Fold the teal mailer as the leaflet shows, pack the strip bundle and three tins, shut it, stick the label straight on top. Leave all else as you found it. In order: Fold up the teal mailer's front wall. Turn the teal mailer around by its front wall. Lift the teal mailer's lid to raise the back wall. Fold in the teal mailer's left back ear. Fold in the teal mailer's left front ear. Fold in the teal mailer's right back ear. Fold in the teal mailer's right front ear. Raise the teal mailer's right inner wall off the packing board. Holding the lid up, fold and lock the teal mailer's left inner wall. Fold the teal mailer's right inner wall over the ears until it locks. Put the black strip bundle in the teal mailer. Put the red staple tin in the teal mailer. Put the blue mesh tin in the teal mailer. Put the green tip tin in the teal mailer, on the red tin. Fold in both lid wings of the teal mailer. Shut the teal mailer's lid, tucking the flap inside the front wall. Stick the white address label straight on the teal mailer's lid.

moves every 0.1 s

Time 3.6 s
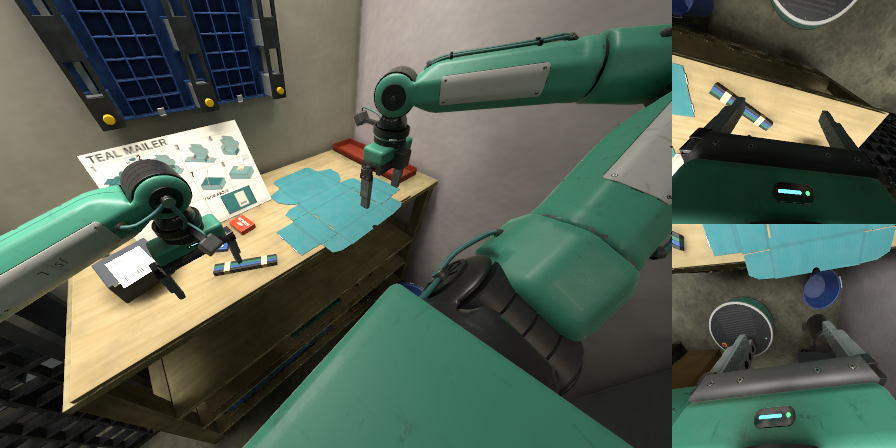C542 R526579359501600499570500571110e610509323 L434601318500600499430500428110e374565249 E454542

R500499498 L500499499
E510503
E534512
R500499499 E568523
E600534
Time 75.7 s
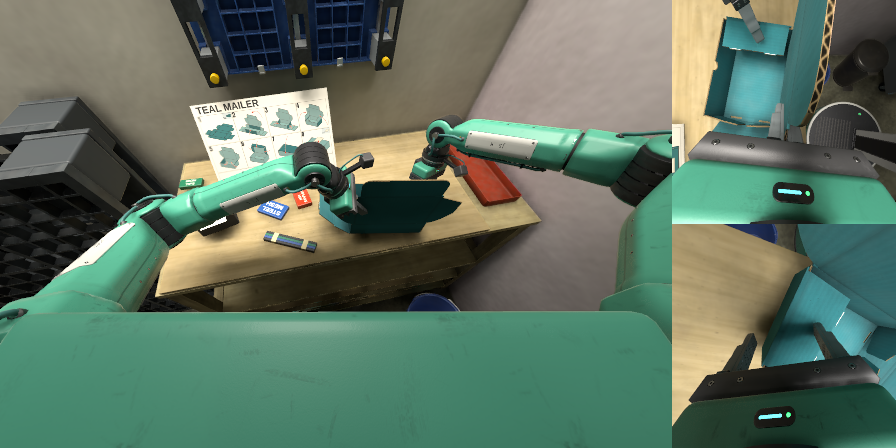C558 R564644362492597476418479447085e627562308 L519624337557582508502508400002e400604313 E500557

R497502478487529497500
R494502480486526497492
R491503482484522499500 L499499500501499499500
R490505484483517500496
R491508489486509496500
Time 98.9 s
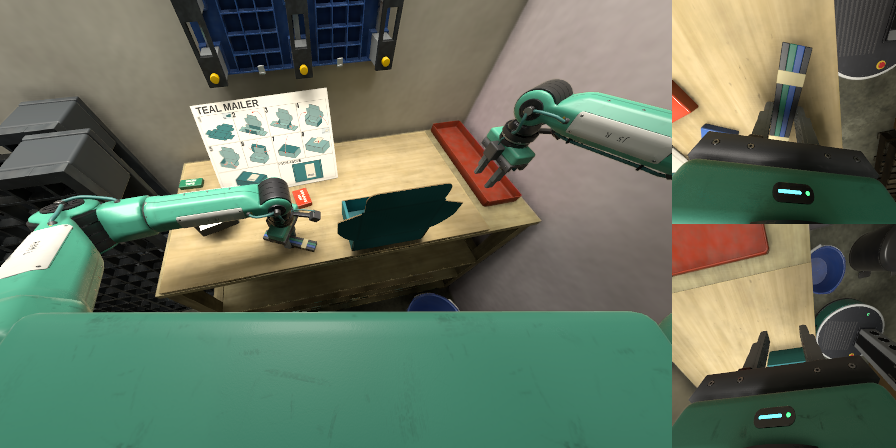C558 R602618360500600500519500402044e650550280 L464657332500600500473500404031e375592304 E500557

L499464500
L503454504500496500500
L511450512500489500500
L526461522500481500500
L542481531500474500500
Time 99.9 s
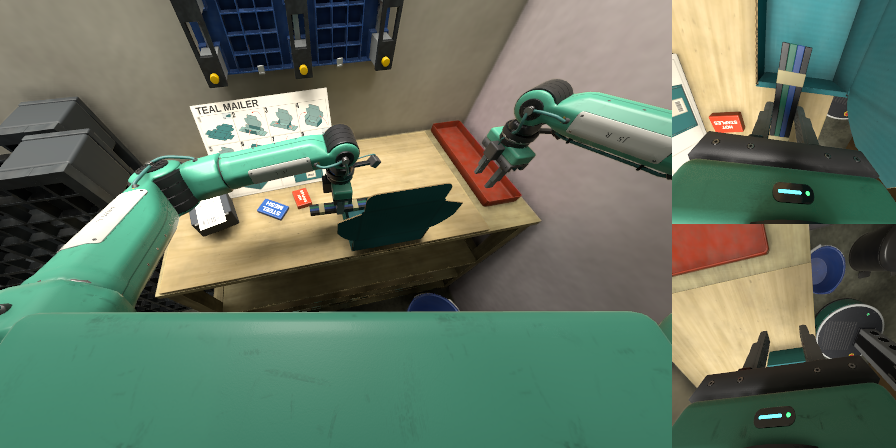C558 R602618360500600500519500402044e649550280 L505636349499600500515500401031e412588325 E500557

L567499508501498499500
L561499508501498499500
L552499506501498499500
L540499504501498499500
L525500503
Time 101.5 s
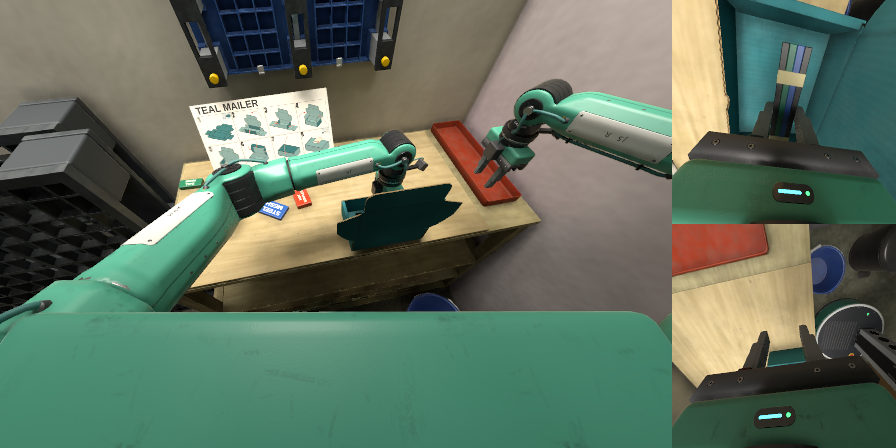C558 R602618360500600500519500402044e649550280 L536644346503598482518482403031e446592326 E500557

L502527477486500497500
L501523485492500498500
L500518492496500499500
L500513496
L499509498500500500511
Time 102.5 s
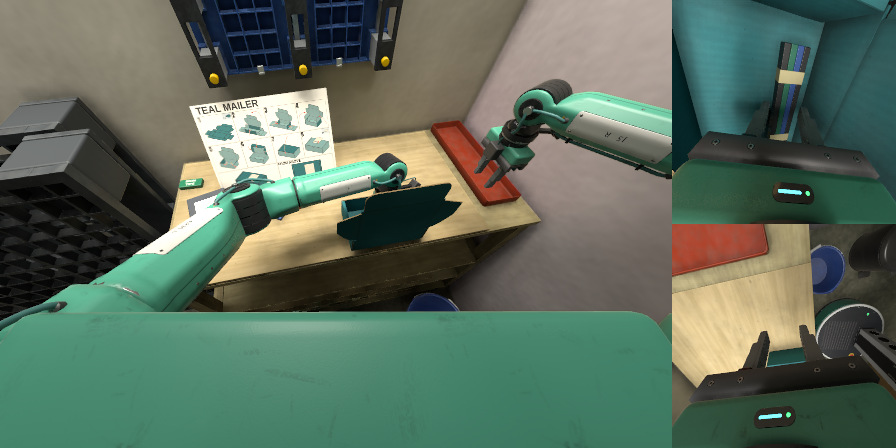C558 R602618360500600500519500402044e649550280 L537657339506595468517467407042e447600322 E500557

L498466505
L498448508e501480509
L489451510501502500540
L474473509502506500540
L456492511502510500539
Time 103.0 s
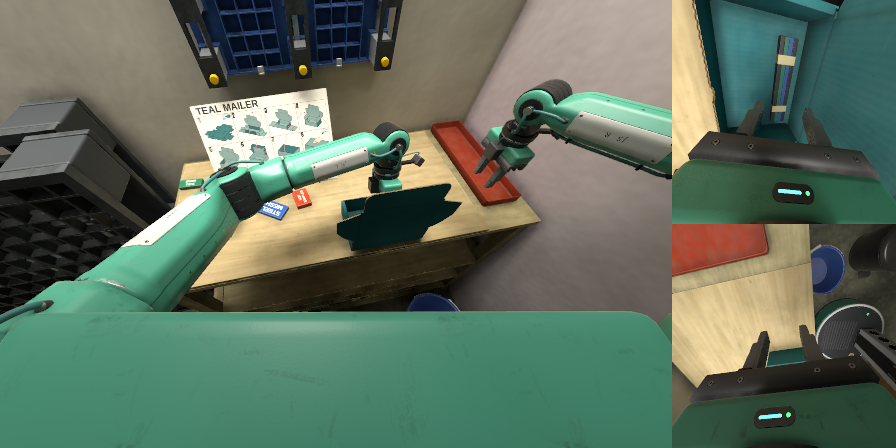C558 R602619360500600500519500402044e649550280 L532638344505595469514469406068e442592326 E500557

L443497513503513500500
L435497515503515500500
L432497516504517500500e448486500
L433497519505521499500e449478500
L435498523506527498500e453478497
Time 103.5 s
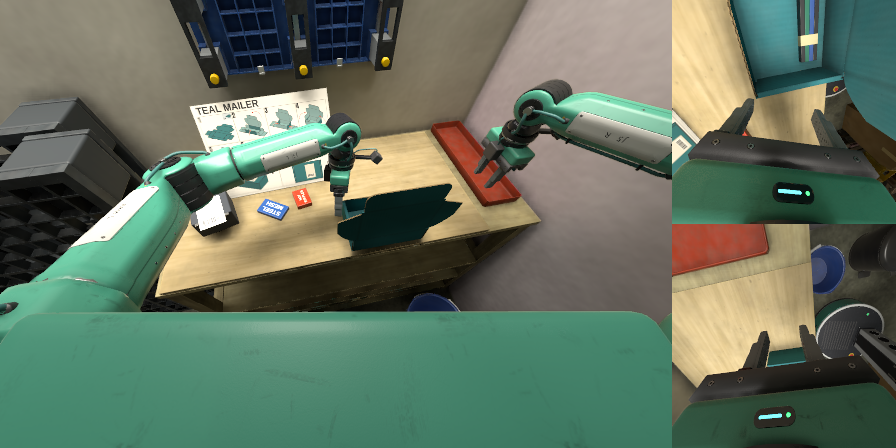C558 R602618360500600500519500402044e649550280 L499637353497597476484476404086e415586327 E500557

L441500529507535496500
L450501533508542495500
L458502534509545494500
L465503533509545493500
L472503528507538494500
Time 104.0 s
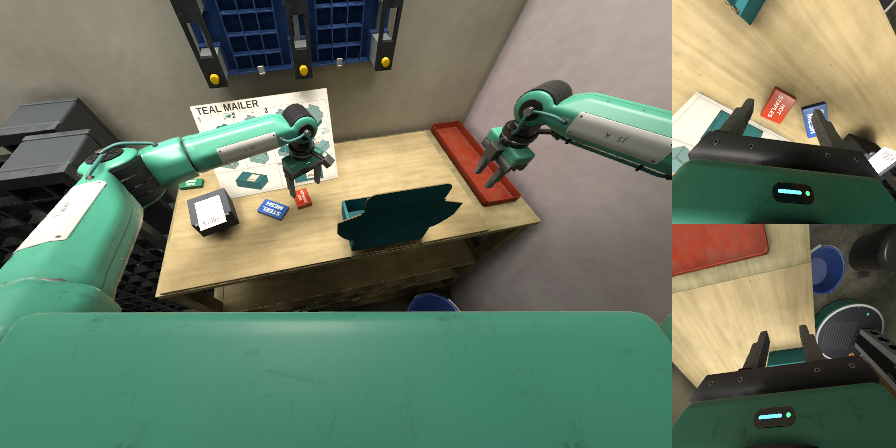C558 R602619360500600500519500402044e649550280 L473638371497600494420494440086e396578323 E500557

L480501519505527496500
L489500510503516498500
L495500504
hold
hold
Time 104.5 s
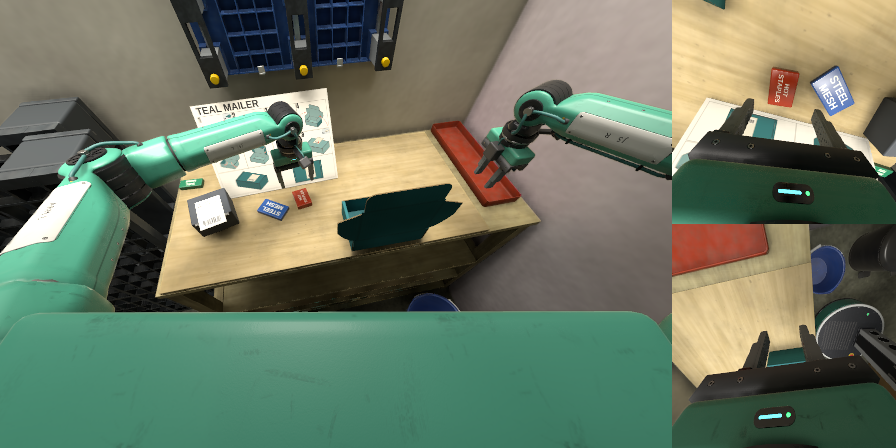C558 R602619360500600500519500402044e649550280 L468639377500600500407500463086e392577321 E500557

hold
hold
hold
L500499498
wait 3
L500506498500500500496
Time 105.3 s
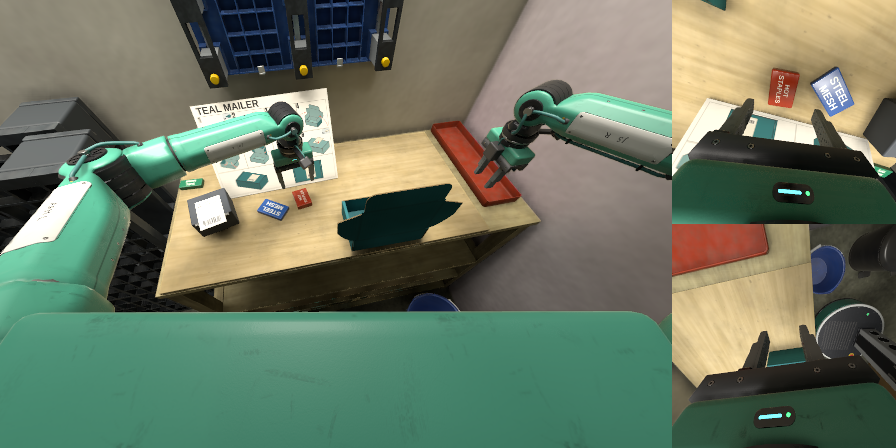C558 R602619360500600500519500402044e649550280 L468639377500600500407500463086e393577321 E500557

L501514498
L503524498500501500496
L504532497
L502533497501500500496
L501530498
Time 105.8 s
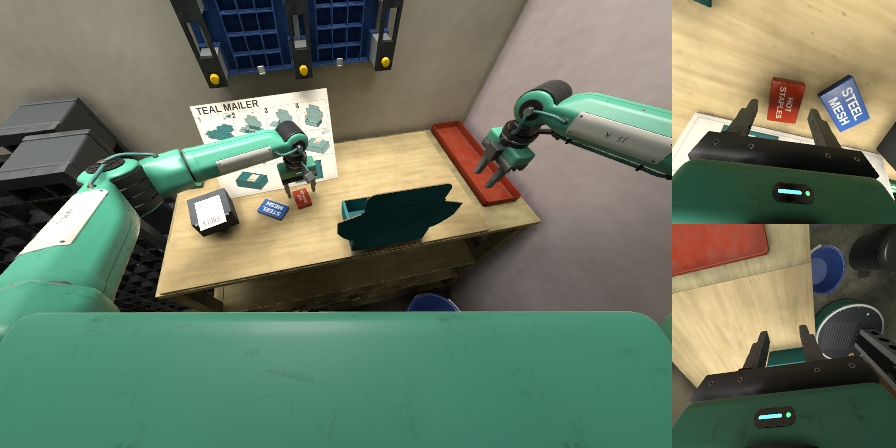C558 R602619360500600500519500402044e649550280 L470653376500600500407500464074e395584321 E500557

L500522499500500499497
L499516499
L499508499500500500496
hold
L499498499501500500496
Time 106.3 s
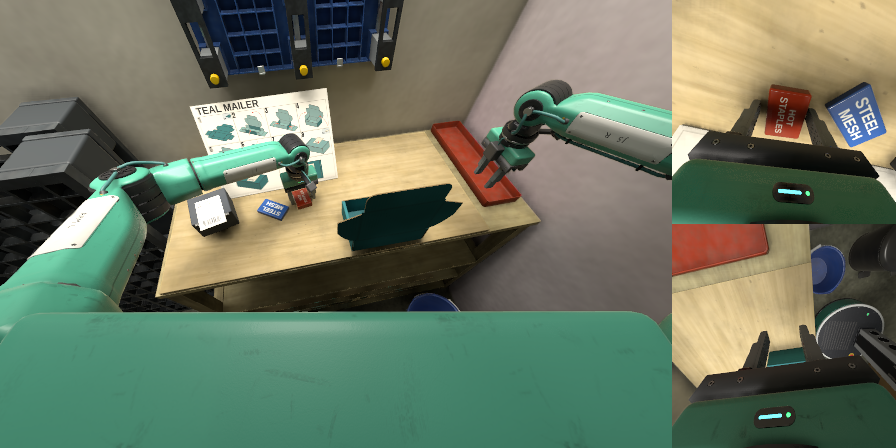C558 R602619360500600500519500402044e649550280 L470660376500600499407500464067e397587320 E500557

hold
L499499499500500500496
hold
L499499500500500500496
hold
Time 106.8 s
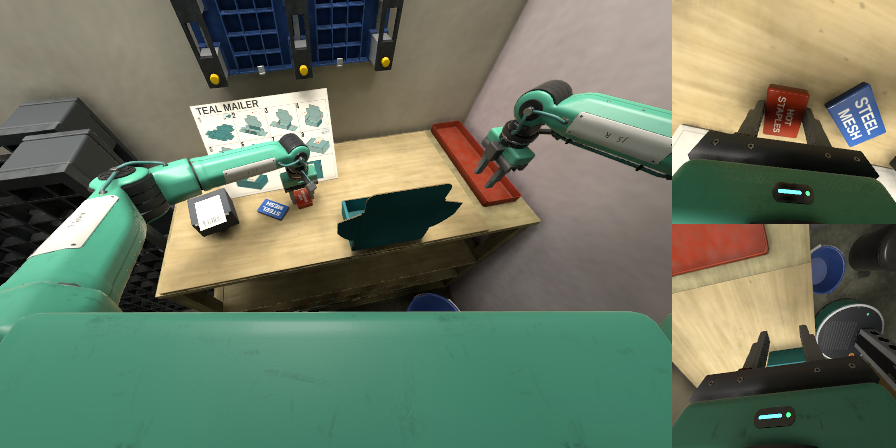C558 R602619360500600500519500402044e649550280 L470660376500600500407500464055e397587320 E500557

L499499499500500500496
hold
L499499499500500500496
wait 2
L499498499
L499493499
L500486499
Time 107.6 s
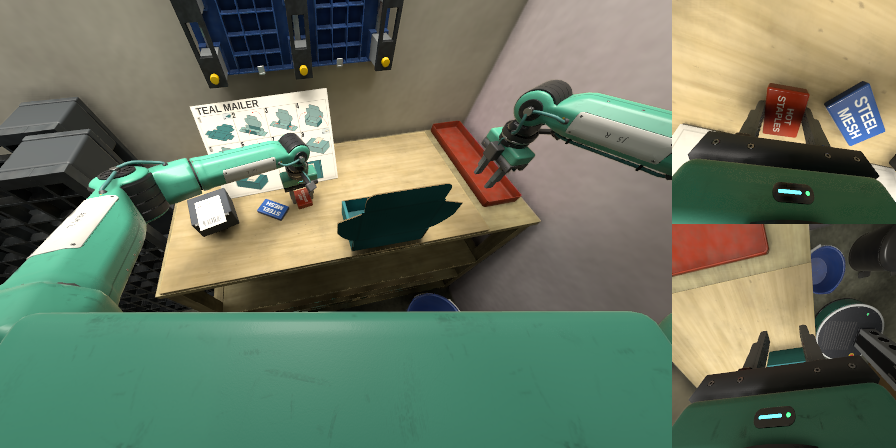C558 R602619360500600500519500402044e649550280 L470659376500600500407500464053e396587320 E500557

L500474498
L500462498
L501453496500496500500
L505454492500490500500
L512468485500478499500
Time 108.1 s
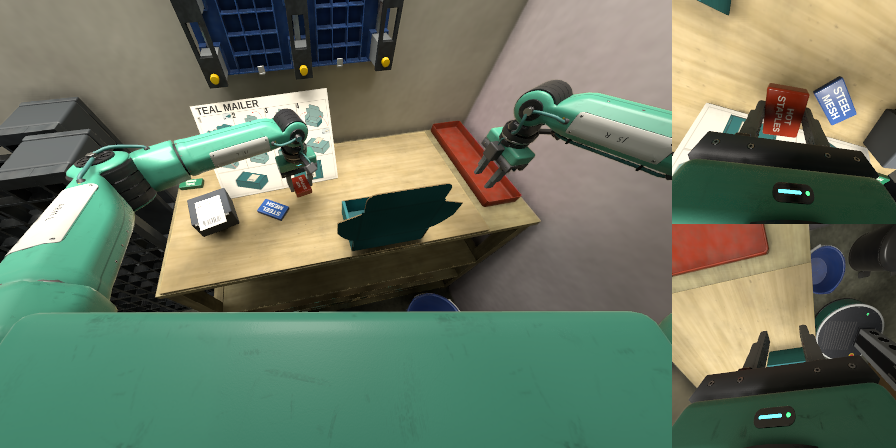C558 R602619360500600500519500402044e650550280 L471640374500600500410500457053e394578322 E500557

L518485478500467499500
L521496474500462500500
L522498474500461500500
L525499474500461500500
L530499475500462500500
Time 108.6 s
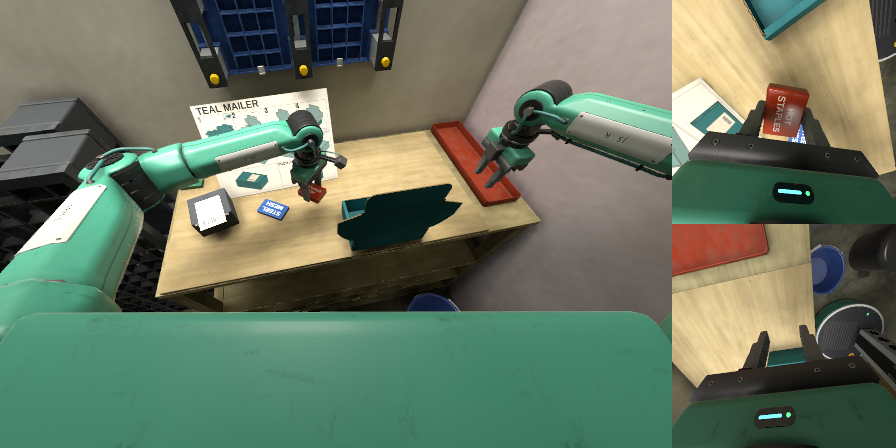C558 R602619360500600500519500402044e649550280 L483636362500600500457500410053e398582323 E500557

L541499477500465500500
L551499480501468499500
L558500485501475499500e551514510
L559499491500482499500
L552498494500488500500
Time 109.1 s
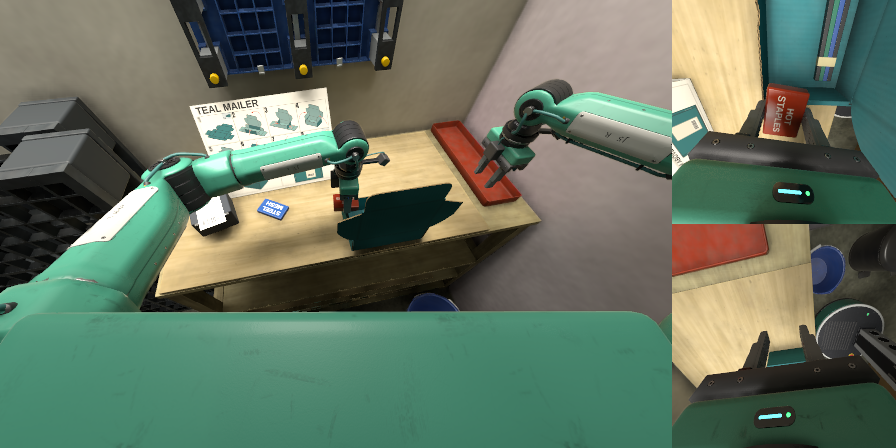C558 R602618360500600500519500402044e649550280 L510636353500600500507500400053e420587327 E500557

L542498496501491500500
L528499496501494499500
L516499497500496499500
L506498498
L501498499
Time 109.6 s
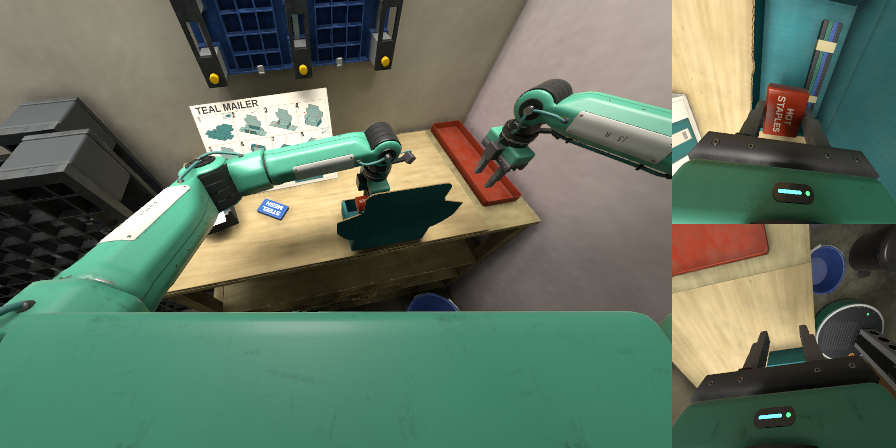C558 R602618360500600500519500402044e649550280 L524636351500600500518500402053e434588328 E500557

hold
hold
L499506499
L499515499
L499528499
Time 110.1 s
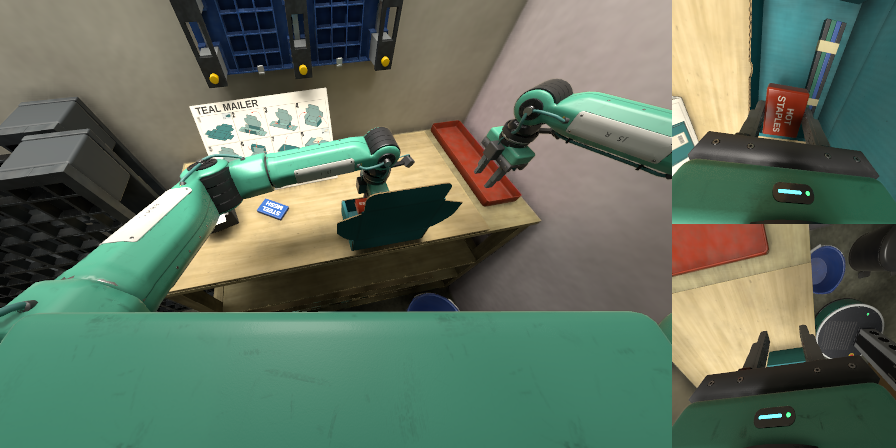C558 R602618360500600500519500402044e649550280 L525641351500600500518500402053e434589328 E500557

L499537499
L498537499
L499530499
L499523499
L499517499500501500511
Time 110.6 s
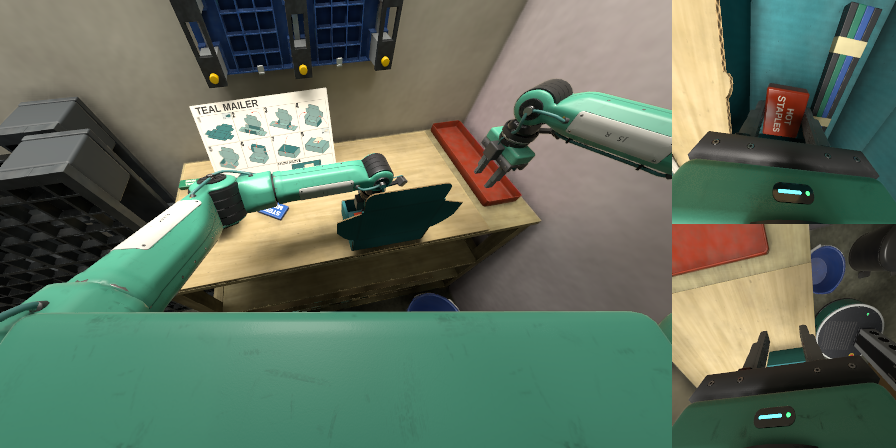C558 R602618360500600500519500402044e649550280 L525658351500600500518500402053e435596325 E500557

L499508500
hold
hold
L499497499
L499486499
L499472499e499492503
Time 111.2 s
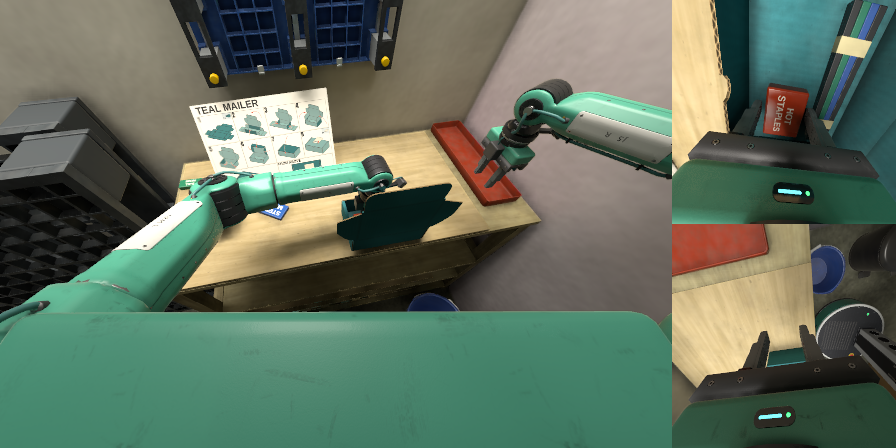C558 R602618360500600500519500402044e649550280 L525657351500600500517500401064e435596325 E500557

L499453499
L496443498500500500529
L485459498500501500500
L470484498500502499500
L455497499500504499500
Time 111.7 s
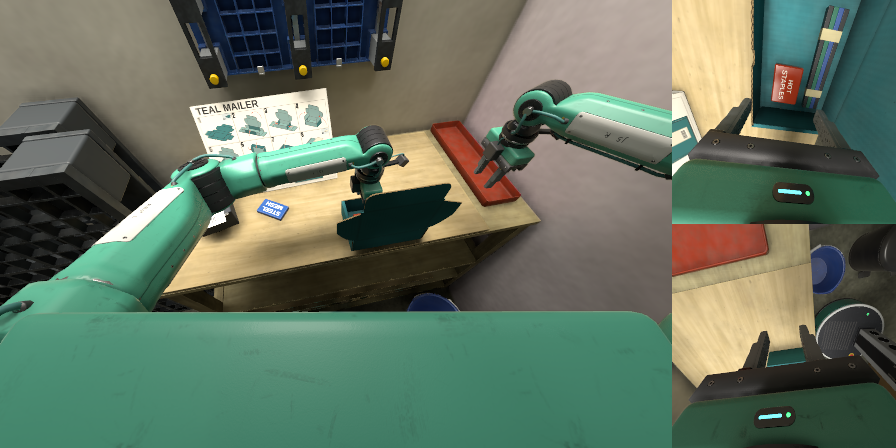C558 R602619360500600500519500402044e649550280 L518638351501600500516500401093e427589328 E500557

L444498498500505499500
L439497497500506498500
L438497497500506498500
L437498500500507498500
L437499503500509498500
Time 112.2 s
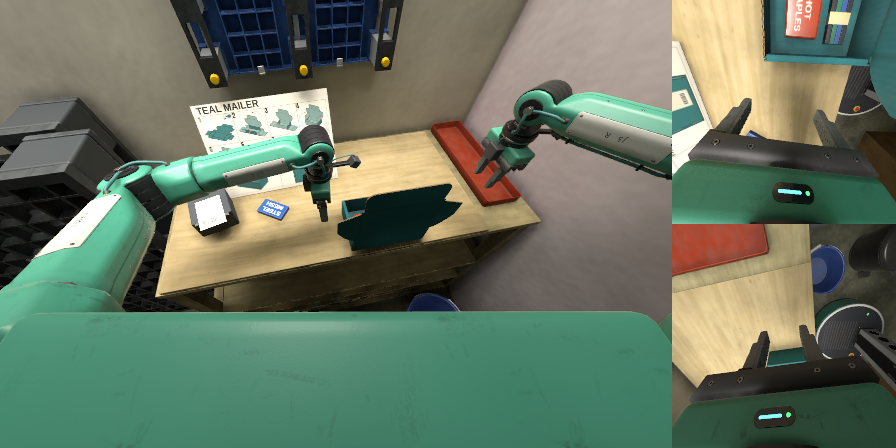C558 R602619360500600500519500402044e649550280 L487637351504600501504500400093e396587320 E500557

L438499508499511497500
L439500513499514496500
L441502518499517495500
L446503521499518495500
L453503521499517496500
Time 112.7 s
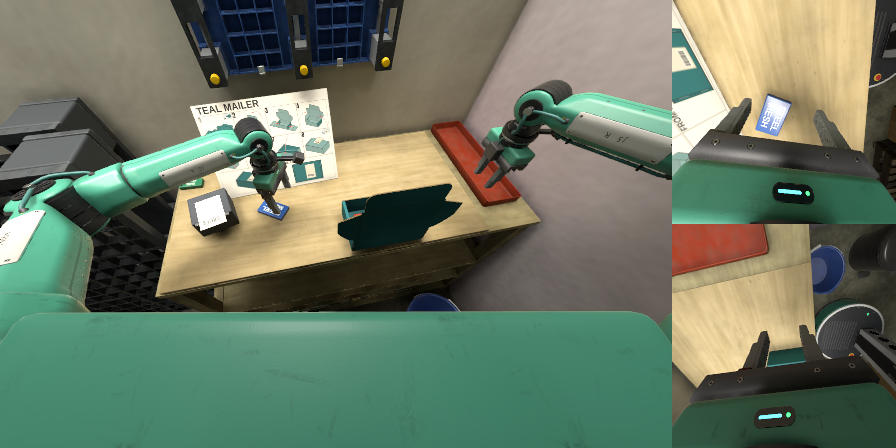C558 R602619360500600500519500402044e650550280 L456638360512599497477500403093e373583307 E500557

L461503518499515496500
L474502512499510497500
L484500507500506499500
L493499502
L498499500500501500500
